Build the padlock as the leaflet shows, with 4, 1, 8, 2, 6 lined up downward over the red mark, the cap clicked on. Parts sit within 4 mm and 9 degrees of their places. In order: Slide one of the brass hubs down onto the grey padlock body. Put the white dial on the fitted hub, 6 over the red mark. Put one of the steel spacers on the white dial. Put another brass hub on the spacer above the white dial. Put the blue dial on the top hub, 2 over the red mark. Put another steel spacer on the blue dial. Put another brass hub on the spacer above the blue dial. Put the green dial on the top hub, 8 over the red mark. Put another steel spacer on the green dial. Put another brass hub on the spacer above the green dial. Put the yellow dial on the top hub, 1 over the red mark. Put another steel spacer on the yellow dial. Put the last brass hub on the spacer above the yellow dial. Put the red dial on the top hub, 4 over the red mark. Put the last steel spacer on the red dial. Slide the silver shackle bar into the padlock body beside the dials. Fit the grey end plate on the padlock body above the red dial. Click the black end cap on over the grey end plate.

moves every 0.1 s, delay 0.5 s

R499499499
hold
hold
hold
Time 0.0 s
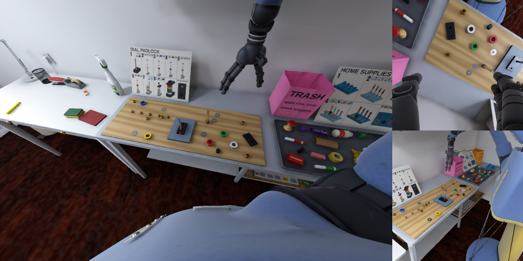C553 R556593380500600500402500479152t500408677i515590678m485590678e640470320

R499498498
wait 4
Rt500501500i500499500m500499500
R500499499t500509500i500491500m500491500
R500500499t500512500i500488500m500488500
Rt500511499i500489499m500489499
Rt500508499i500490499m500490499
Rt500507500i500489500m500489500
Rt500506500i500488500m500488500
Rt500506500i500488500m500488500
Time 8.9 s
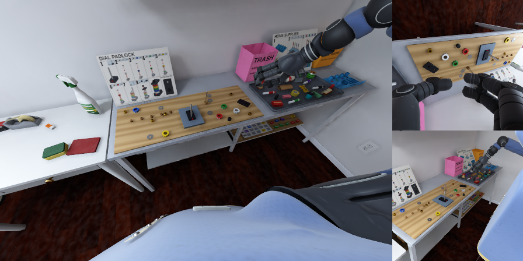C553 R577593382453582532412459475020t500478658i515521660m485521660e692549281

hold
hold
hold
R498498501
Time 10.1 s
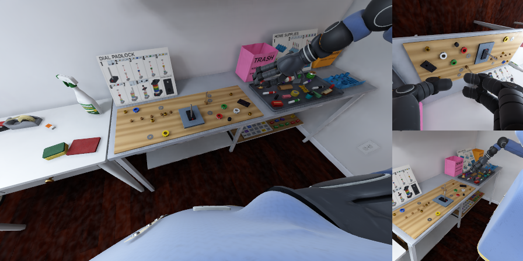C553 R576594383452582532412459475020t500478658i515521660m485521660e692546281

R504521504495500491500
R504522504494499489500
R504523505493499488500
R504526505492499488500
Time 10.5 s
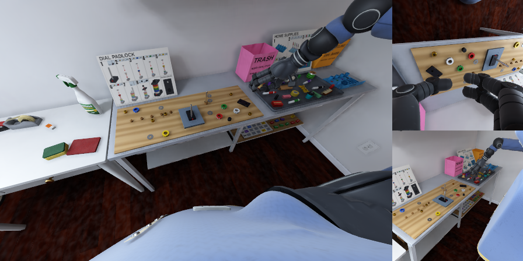C553 R578603385462589525408468477020t500478658i515521660m485521660e686518285

R505529505492499487500
R506531506492499487500
R506535506491499487500
R506536506492499489500
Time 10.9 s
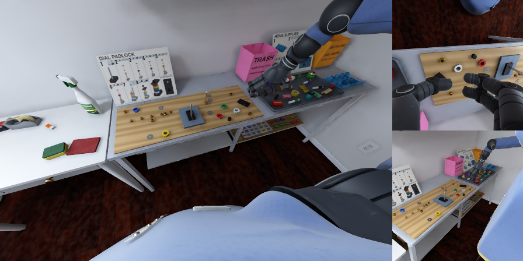C553 R581613387476596517404480479020t500478658i515521660m485521660e674498298

R505528504496500493500
R505518501
R503507499
hold
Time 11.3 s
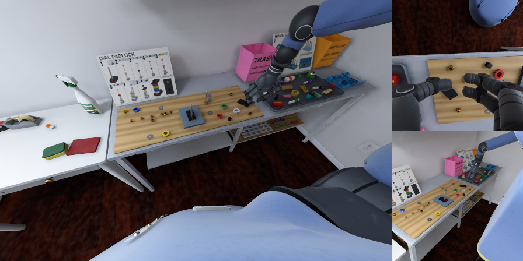C553 R584628389494600504402495479020t500478658i515521660m485521660e655487318

hold
R498498500500500500500
hold
R500499499
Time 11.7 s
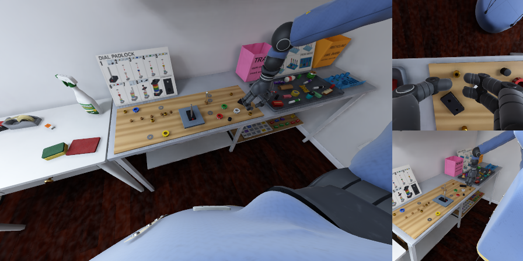C553 R587637390500600500402500479020t500478658i515521660m485521660e649487326

hold
hold
R500498498
hold
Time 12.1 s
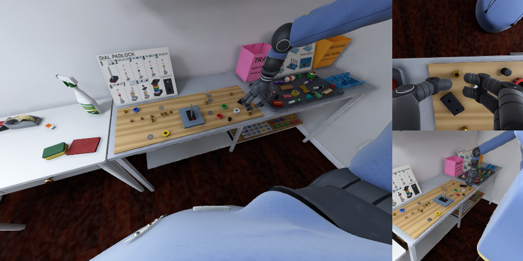C553 R586637391500600500402500479020t500478658i515521660m485521660e649487326

R500498498
hold
hold
hold
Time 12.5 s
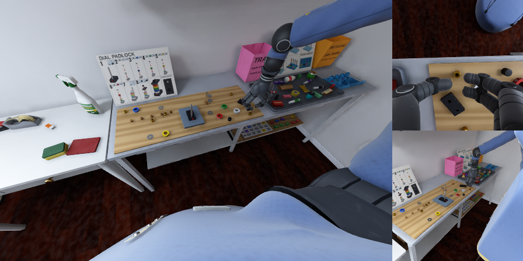C553 R587637390500600500402500479020t500478658i515521660m485521660e649487326

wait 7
R499505500
R500513500
R501520500
R501522500
R500518500
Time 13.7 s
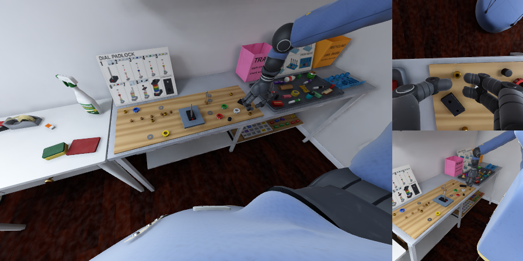C553 R587637390500600500402500479020t500478658i515521660m485521660e649487326

R500514498
R499506498
hold
R499498499
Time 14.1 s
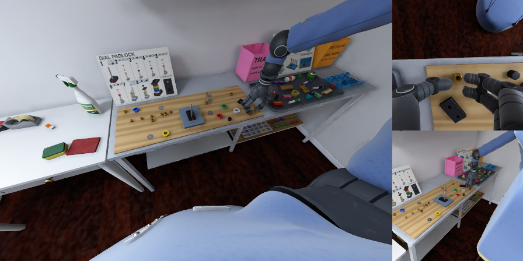C553 R587644391500600499402500479020t500478658i515521660m485521660e648491329

hold
hold
R499500500
R499501500
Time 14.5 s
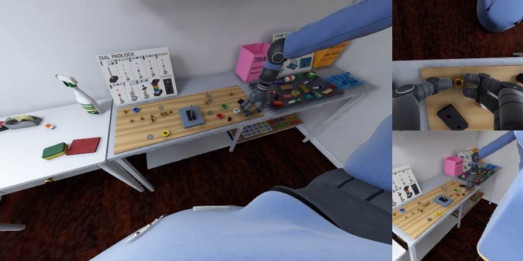C553 R587648391500600500402500479020t500478658i515521660m485521660e648493331

R500502499
R500502499
R499502499
R499501499
R499501499
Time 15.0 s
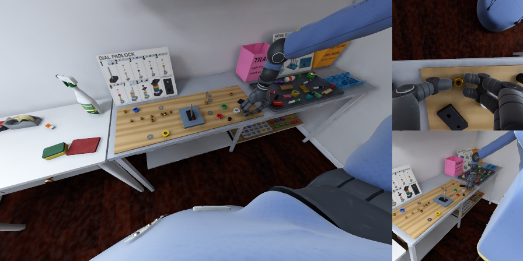C553 R587649391500600500402500479020t500478658i515521660m485521660e648494332

R500502498
R500502499
R499498499
hold
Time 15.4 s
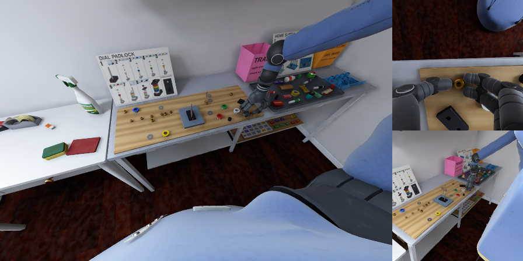C553 R587650391500600500402500479020t500478658i515521660m485521660e648494332

hold
hold
hold
hold
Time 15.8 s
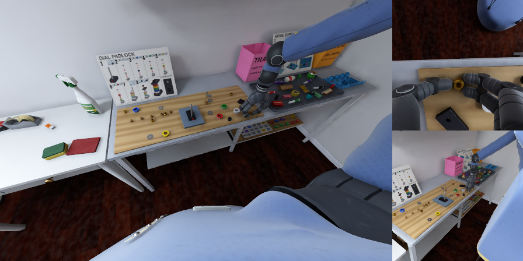C553 R588651391500600500402500479020t500478658i515521660m485521660e648495333

R500499498
hold
R499500499t500504500i500496500m500496500
R499500499t500505500i500495500m500495500
hold
Rt500503500i500495500m500495500
Rt500498500i500495500m500500501
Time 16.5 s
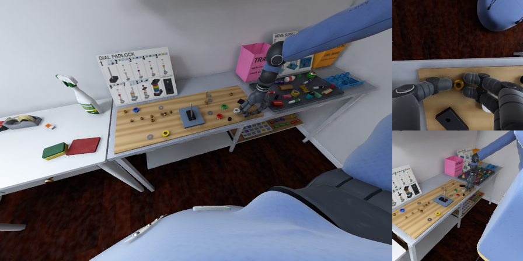C553 R588651391500600500402500479021t500478658i515521660m485521660e648495332

Ri500495500
Ri500495500m500501500
Ri500495500
Ri500495500
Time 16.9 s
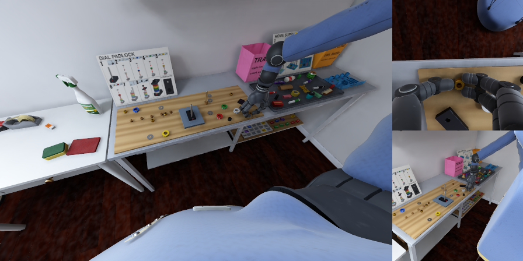C553 R587651391500600500402500479012t500482658i515516660m485517660e648495333

Rt500501500i500500499m500499500
Rt500503499i500499499m500498499
Rt500504499
R500499499m500497499
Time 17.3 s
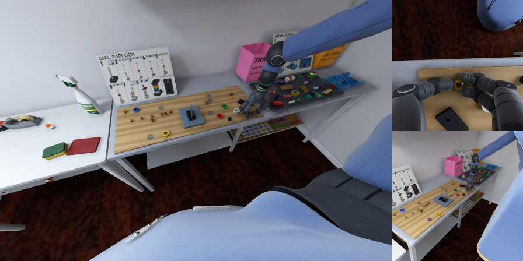C553 R587651391500600500402500479011t500480658i515511660m485517660e648495333

R500494499
R498488499i500498499
R488480498m500497499
R476475497
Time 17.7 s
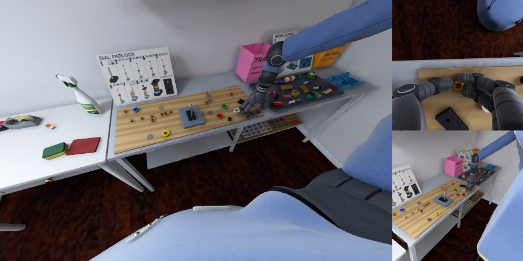C553 R587651391500600500402500479009t500481658i515510659m485517659e648495333

R462476496i500499500
R453481495
R448484494
R448484494e471492519
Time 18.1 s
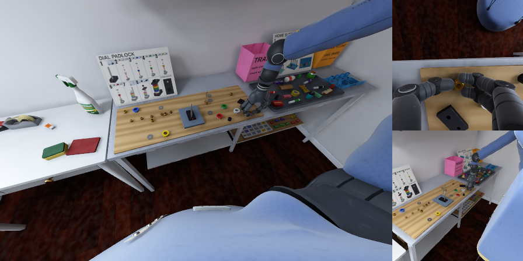C553 R586647391500600500402500479008t500482658i515510659m485517660e647493331

R448483495i500498499e480504519
R448483494e480504518
R448484494m500497499e474501518
R447483494e476506520
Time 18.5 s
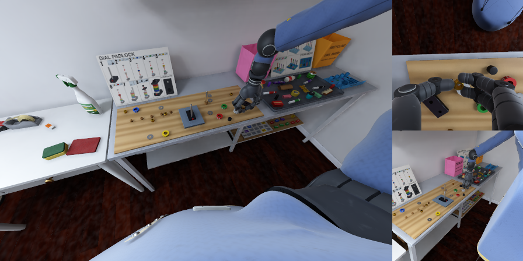C553 R568639389500600500402500479008t500482658i515510660m485517660e636486337

R447483494e477506519
R449484494e471502518
R449484494e473507519
R448484494e472507519
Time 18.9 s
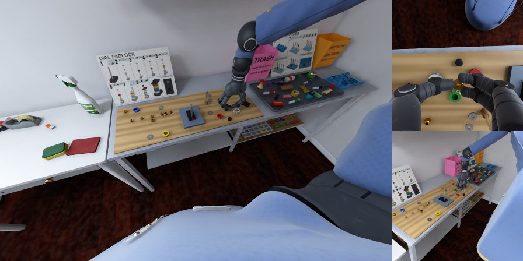C553 R547633387501600500402501479008t500482658i515509659m485517660e625484344

R449484495e471509519
R450484495e478524523
R457487494e488541527
R466489496e494549527
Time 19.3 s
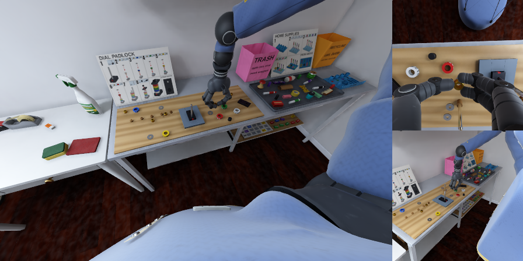C553 R525626385501600500402501479008t500482658i515509659m485517660e613485352

R475491497e496546523
R486496498e499529513
Re500512505
hold
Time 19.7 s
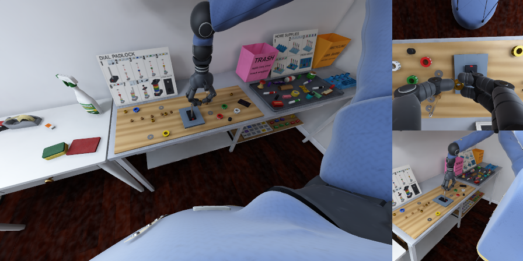C553 R506620384500600500402500479008t500482658i515509659m485517660e603493362

hold
hold
R500499499
R500499499
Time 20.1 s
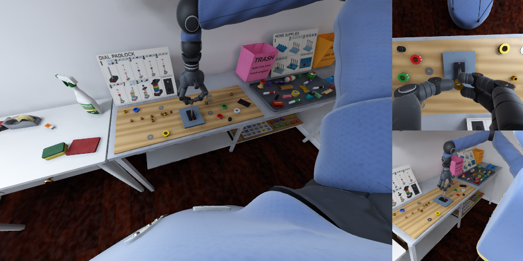C553 R499618383500600500402500479008t500482658i515509659m485517660e601505367

R500499499
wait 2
R499499499
hold
R499498499e501505499
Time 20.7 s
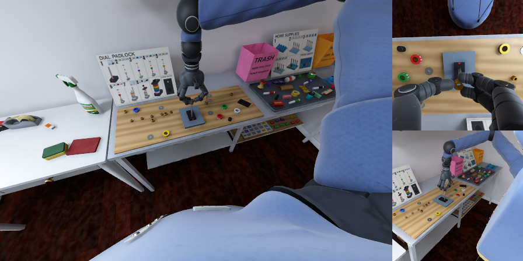C553 R499619383500600500402500479008t500482658i515509659m485517660e602505367

Re502507498
Re503508497
Re502508496
Re502510495
Re502511495
Re502511495
Re502511495
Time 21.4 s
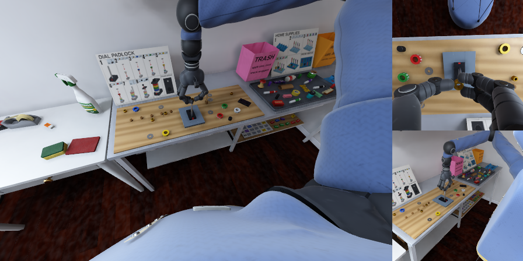C553 R499616383500600500402500479008t500482658i515509659m485517660e602504367

Re501511495
Re501510496
R499499499e501508497
Re500507499
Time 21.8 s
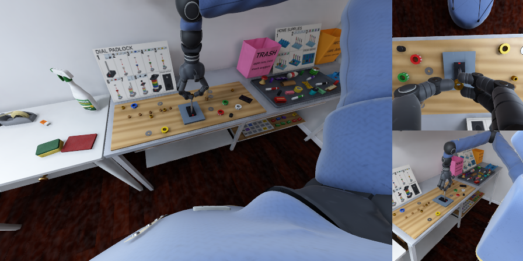C553 R499608383500600500402500479008t500482658i515509659m485517660e603500364

hold
hold
hold
R494498498e498516508
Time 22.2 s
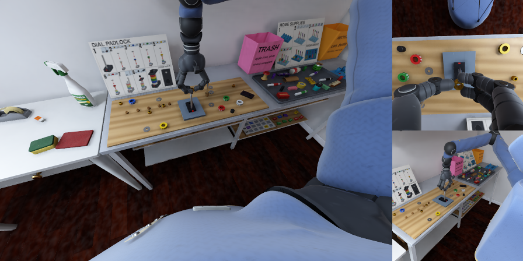C553 R499600383500600500402500479008t500482658i515509659m485517660e603495362

R489496497e496530515
R491498498e497525512
R496499499
R499498498500500500500
